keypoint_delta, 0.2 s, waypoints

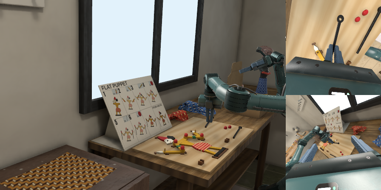R 585 195 1664, -90 29 -33, -20 40 89, 110. L 349 431 1443, 7 99 16, 93 -1 -38, 7. Base. Camera 514, 1 22 98, 100 -4 0

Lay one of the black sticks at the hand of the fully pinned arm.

L513503473475500514485500488 B500500500
